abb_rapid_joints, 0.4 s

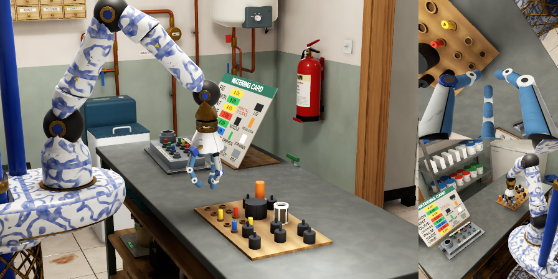R joints 29 21 0 116 1 43 -134, 410 -194 78, 0 1 -100, -23 97 1, 28, tips 0 -22 147, 19 11 147, -19 11 146. Torso joints 540. Base. Camera -233 -1672 620, 39 89 -25, 91 -41 -2
MoveAbsJ [29.2,20.9,-0.4,116.3,1.4,43.0,-133.8], vmax, fine, tool0;
g_MoveTo 28.5;
Set_thumb [0.0,-22.4,146.5];
Set_index [19.2,11.0,146.9];
Set_middle [-19.3,11.2,146.4];
Set_torso [539.9];
Set_base [0.0,0.0,0.0];

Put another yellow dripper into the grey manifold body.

MoveAbsJ [37.6,28.1,-4.2,107.3,3.4,44.7,-146.9], vmax, fine, tool0;
g_MoveTo 28.2;
Set_thumb [0.0,-22.2,146.2];
Set_index [19.1,10.9,146.9];
Set_middle [-19.3,11.1,146.4];
Set_base [0.1,0.0,0.0];
